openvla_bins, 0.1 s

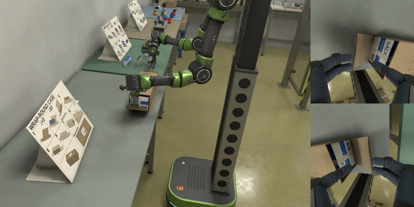R -33 -238 2085, -13 98 16, 20 -13 97, 40, tips 0 -29 130, 12 28 131, -12 28 131. L -107 -9 1666, -3 65 76, 8 -75 65, 40, tips 0 29 130, 12 -28 131, -12 -28 131. Base. Camera 908, 6 -87 -49

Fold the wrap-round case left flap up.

129 135 138 128 128 128 81 128 128 128 128 128 128 128 128 128 127 140 128 128 128 128 81 128 128 128 128 128 128 128 128 128 128 128 128
